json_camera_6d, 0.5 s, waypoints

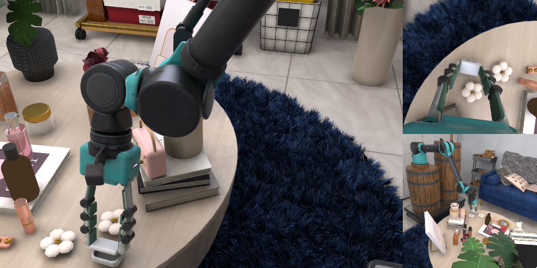R -156 171 708, -10 95 29, -95 -17 25, 49. Camera 606, -1 -80 -60
{"arm": {"position": [-0.156, 0.171, 0.708], "rotation": [-0.286, 0.252, -0.924, -0.953, -0.174, 0.247], "gripper": 0.049}}

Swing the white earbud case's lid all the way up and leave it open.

{"arm": {"position": [-0.155, 0.170, 0.710], "rotation": [-0.283, 0.221, -0.933, -0.953, -0.173, 0.248], "gripper": 0.064}}
